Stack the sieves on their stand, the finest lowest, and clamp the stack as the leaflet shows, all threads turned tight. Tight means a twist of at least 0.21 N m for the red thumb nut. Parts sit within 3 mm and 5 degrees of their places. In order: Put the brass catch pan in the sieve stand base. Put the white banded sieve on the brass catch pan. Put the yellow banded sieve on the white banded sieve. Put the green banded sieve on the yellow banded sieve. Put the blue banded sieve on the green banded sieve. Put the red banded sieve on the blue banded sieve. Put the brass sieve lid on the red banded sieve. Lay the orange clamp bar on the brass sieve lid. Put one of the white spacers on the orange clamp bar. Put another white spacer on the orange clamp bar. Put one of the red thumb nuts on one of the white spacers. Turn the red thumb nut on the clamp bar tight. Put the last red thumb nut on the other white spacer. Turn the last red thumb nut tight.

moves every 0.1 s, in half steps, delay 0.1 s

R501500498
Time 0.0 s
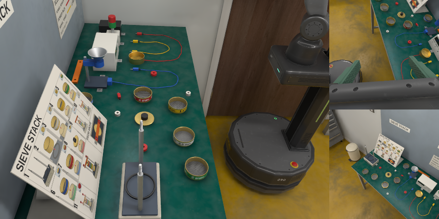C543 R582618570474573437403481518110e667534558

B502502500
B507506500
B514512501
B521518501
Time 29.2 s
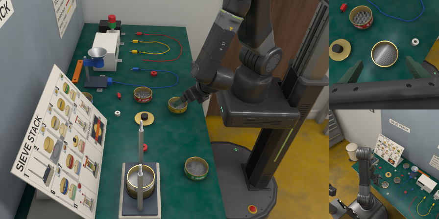C543 R534688460461581544575500566097e558546443

hold
hold
hold
hold
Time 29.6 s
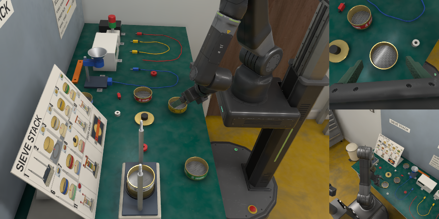C543 R533689461461581544575500566097e557547442

R500500500
hold
R500500500
R500500500
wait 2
R494514508
R488528516
R482538522
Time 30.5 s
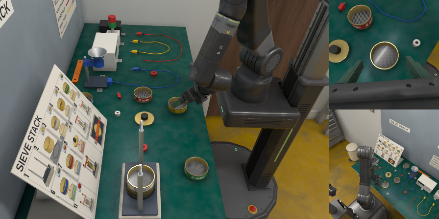C543 R532691462461581544575500566097e553550440

R482540522
R484534519
R488526514502500501460
R494514508502500501460
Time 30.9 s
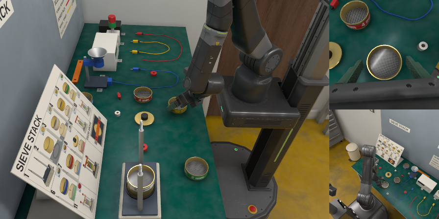C543 R528699466462581544575500566097e542558437

R498504504500500500460
R501500503500500500460
R501500503500500500490
R501500503500500500490
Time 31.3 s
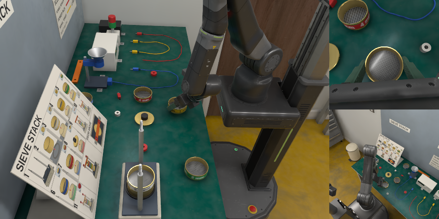C543 R528700466462581544575500566078e541559437

R501498503500500500490
hold
R502500501
hold
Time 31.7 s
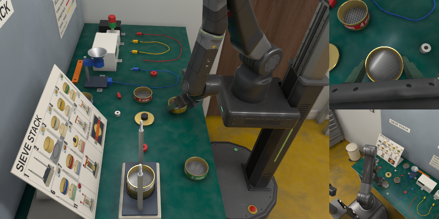C543 R528700467462581545575500566078e541559437

hold
R502480501500502500500
R502458496
R501436485499498502500
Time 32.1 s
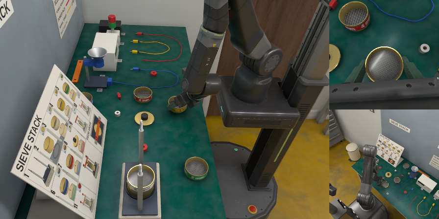C543 R528696466462581545576499565078e546554441

R497426470499492502500
R494434444500482500500
R491448420500470500500
R489462405498464499500
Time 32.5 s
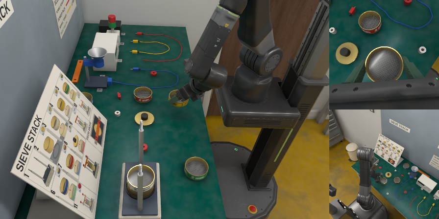C543 R527684457458581541569500572078e560544447

R489470401498462499500
R489474396500462500500
R487474391500464500500
R488472389500466500500
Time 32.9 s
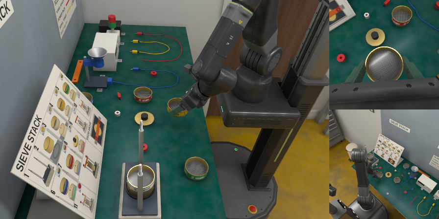C543 R524677435448581528547499588078e571541445

R487472391497468501500
R488472389497468501500
R488472389498470499500
R487474391500474500500
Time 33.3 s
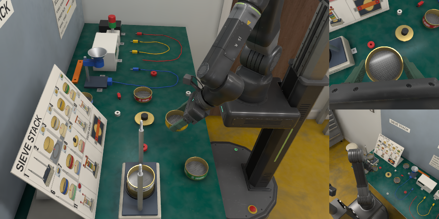C543 R521671408443581514523500597078e576540441

R486476393500476500500
R484478392497476501500
R480480392497478501500
R474488394500482500500
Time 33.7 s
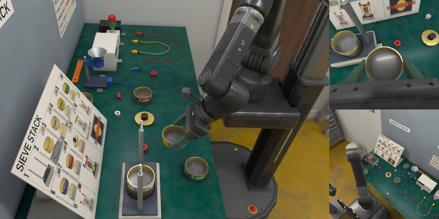C543 R518666388442581504507500600078e576542436

R466496396500484500500
R451504409497490501500
R435510428497494501500
R427514453
